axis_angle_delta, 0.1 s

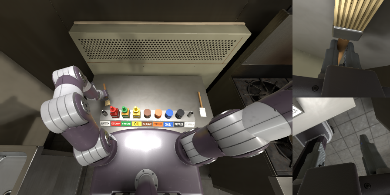R 167 -457 1070, 0 0 -100, -26 -97 0, 62. L 482 328 909, 53 3 -85, -30 94 -16, 14. Base. Head 0 60. Camera 9 -1 1689, 50 0 -87, 0 -100 0

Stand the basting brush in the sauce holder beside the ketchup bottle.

right position: -0.1 0.0 0.0
left position: -2.4 -0.4 2.7; rotation: -0.57 -0.16 0.81 21.1; gripper: 0.0
